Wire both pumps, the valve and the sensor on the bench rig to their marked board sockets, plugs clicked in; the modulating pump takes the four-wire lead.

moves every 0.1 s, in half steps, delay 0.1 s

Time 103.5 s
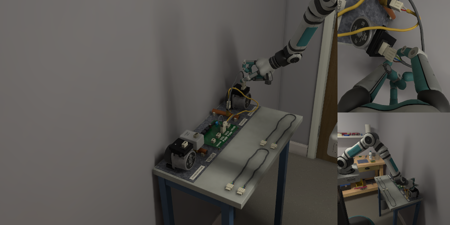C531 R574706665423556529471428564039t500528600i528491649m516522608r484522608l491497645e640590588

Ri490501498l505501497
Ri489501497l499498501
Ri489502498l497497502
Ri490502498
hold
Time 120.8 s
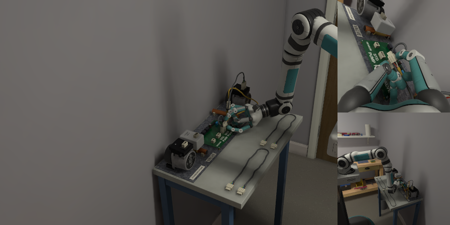C531 R546730610403518485490525596039t500528600i520494647m516522608r484522608l480493647e619620596

hold
hold
R499500497
hold
hold
R499498497
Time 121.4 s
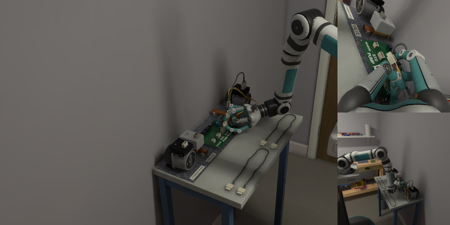C531 R545730610403519486491524596039t500528600i520494647m516522608r484522608l480493647e619620596

R500496496
R500496496
hold
R501496498
hold
R501498498
hold
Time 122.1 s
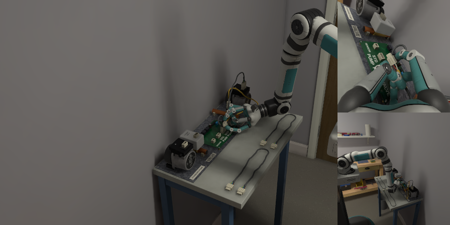C531 R545730609403519485490525596039t500528600i520494647m516522608r484522608l480494647e619619596

hold
R503496499
hold
hold
hold
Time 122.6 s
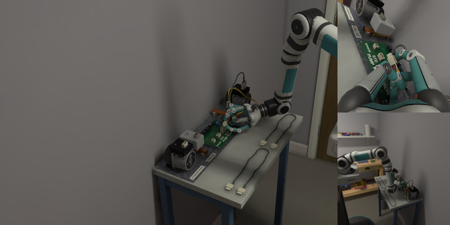C531 R545729609403519485490525596039t500528600i520494647m516522608r484522608l480493647e619619596

Ri492502499l507503499
Ri487504493l513504493
Ri487504493l513504493
Ri487504492l513504492
Ri487503492l513503492
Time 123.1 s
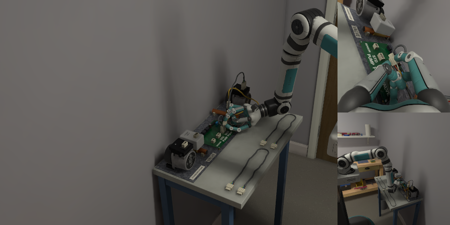C531 R545729609403518485490525596039t500528600i514497645m516522608r484522608l486497645e619619596

Ri487501492l514501492
hold
hold
Ri492501495l509502495
Rl503504498
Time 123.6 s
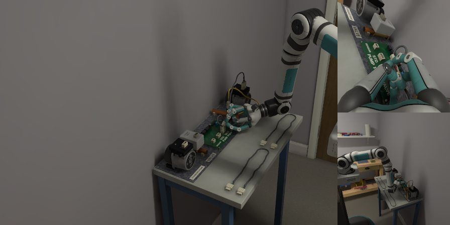C531 R545729609403518485490525596039t500528600i507497641m516522608r484522608l494496641e619619596

Ri492501495l507502495
R500498500
Ri492501495l507502497
R500498500l492499505
Rl489498506
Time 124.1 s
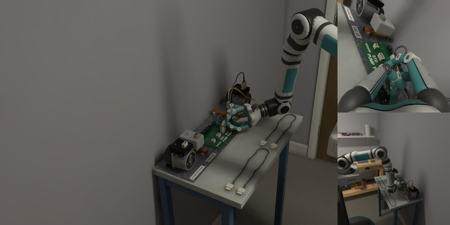C531 R545729609403518485490525596039t500528600i507497640m516522608r484522608l495496640e619619596

hold
Ri494502495l493499503
Ri493502495
Ri492502494
Ri492502493
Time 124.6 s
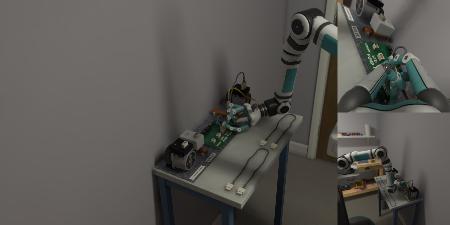C531 R545729609403518485490525596039t500528600i502496637m516522608r484522608l483495646e619619596

Ri492503493
Ri492503493l501499500
Rl502499500
Rl505499499
Ri496502497l507500498
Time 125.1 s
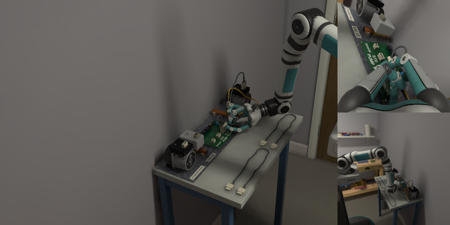C531 R546729609403518485490525596039t500528600i494496631m516522608r484522608l480494648e619619596

Ri495502495l509500496
Rl501501499
Rl498501500
R503496499i499500499l496501501
hold
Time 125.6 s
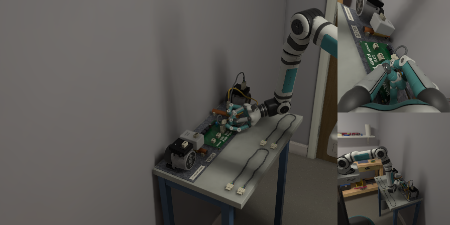C531 R545729609403518485490525596039t500528600i489498626m516522608r484522608l486494646e619619596

hold
Ri499505501
Ri512501510
Ri512501510
Ri512499510
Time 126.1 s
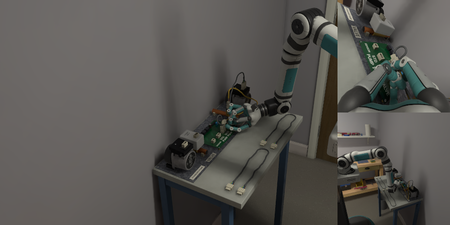C531 R545729610403518485490525596039t500528600i493501631m516522608r484522608l483494646e619619596

Ri512497509
Ri513496508
Ri513496508
Ri514498508
Ri515501507
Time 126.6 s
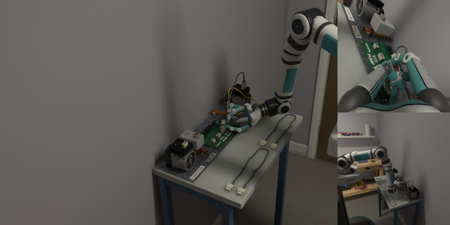C531 R546729609403518485490525596039t500528600i506495641m516522608r484522608l483494646e619619596

Ri516504507
Ri517506506
Ri517506506
Ri513507505l502501500
Ri506500501l511504495
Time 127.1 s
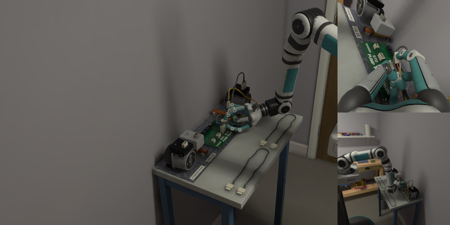C531 R546729609403518485490525596039t500528600i523497648m516522608r484522608l483494646e619619596

Ri497496499l513504492
Ri487499497l513504492
Ri485501494l512504491
Ri485501493l512504491
Ri486502493l512503490
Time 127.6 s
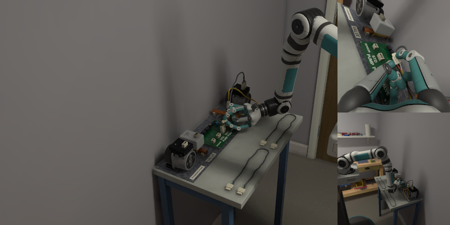C531 R545729610403518485490525596039t500528600i519494647m516522608r484522608l496500638e619619596

Ri486502493l512502490
Rl512501490
Rl512499490
Rl512499489
Rl510500489
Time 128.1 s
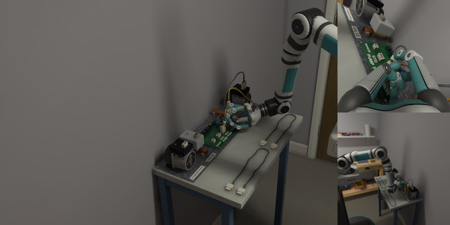C531 R545729609403518485490525596039t500528600i512492645m516522608r484522608l508501628e619619596

Ri494503496l506505491
Ri494502496l503505493
Ri494505499
Ri489507491
Ri490510491
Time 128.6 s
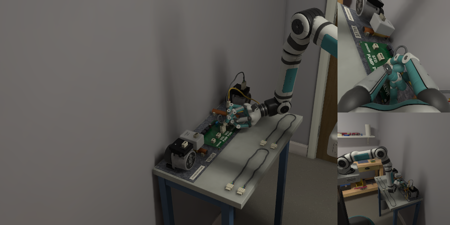C531 R545729609403518485490525596039t500529598i503496640m516522608r484522608l515504619e619619596

Ri492511491l501501498
hold
hold
hold
hold
hold
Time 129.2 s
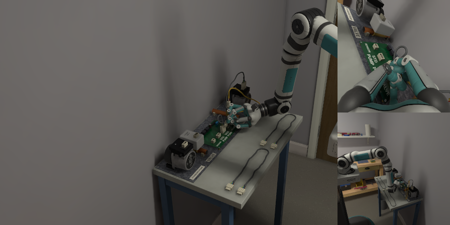C531 R545729609403518485490525596039t500529598i498501635m516522608r484522608l515506617e619619596

hold
Ri490506489
Ri490505490
Ri490505490
hold
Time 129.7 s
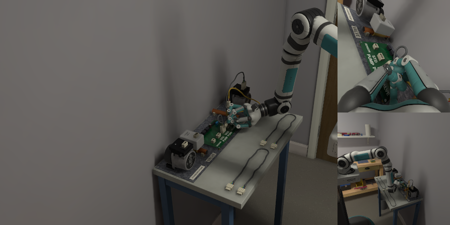C531 R545729609403518485490525596040t500529597i497501634m516522608r484522608l514506617e619619596

hold
hold
hold
hold
hold
Rt500499503i513498509l494497509
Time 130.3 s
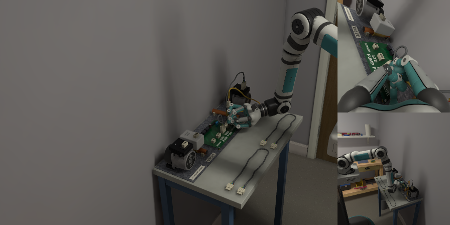C531 R545729610403518485490525596039t500529597i496500633m516522608r484522608l514506617e619619596

Ri512497509l491496511
Rt500499503i512497508l491496511
Ri511497506l490495511
Ri510498504l490495510
Ri510498504l489496510
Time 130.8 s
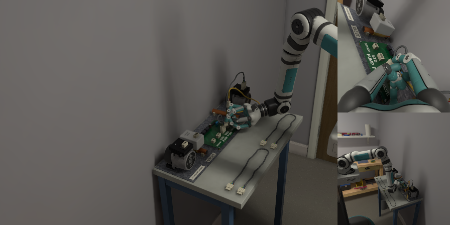C531 R545729610403518485490525596039t500528600i509496643m516522608r484522608l506503628e619619596

Ri507499502l489496509
Rl488496508
Rl488496508
Rl487497508
Rl486499507
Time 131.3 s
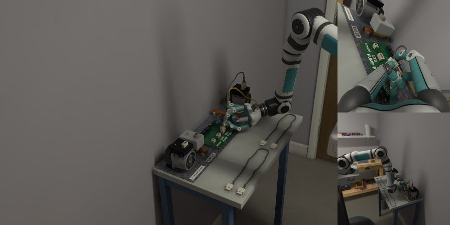C531 R546729610403518485490525596039t500528600i519494647m516522608r484522608l495497638e619619596

Rl485501507
Rl484502506
Rl485500505
Rl490498504
Rl501497501
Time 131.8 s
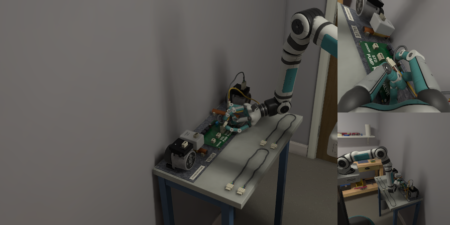C531 R545729610403518485490525596039t500528600i519494647m516522608r484522608l474496648e619619596

Rl508498498
Rl510499497
Rl508500497
hold
R503498499510502499500
